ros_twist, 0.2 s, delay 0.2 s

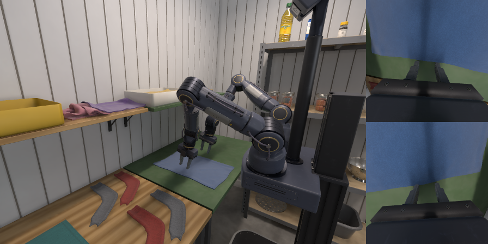R 484 -99 72, 21 0 -98, 98 -1 21, 41. L 486 148 71, 20 0 -98, -98 1 -20, 41. Base. Camera -36 909 585, 55 -79 -27, -82 -58 1

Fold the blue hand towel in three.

right_twist: {linear: {x: -0.075, y: -0.001, z: -0.035}, angular: {x: 0.04, y: 0.25, z: -0.03}}
right_gripper: {position: 0.041}
left_twist: {linear: {x: -0.070, y: 0.000, z: -0.037}, angular: {x: 0.01, y: 0.25, z: 0.00}}
left_gripper: {position: 0.041}
cmd_vel: {linear: {x: 0.000, y: 0.000}, angular: {z: 0.00}}
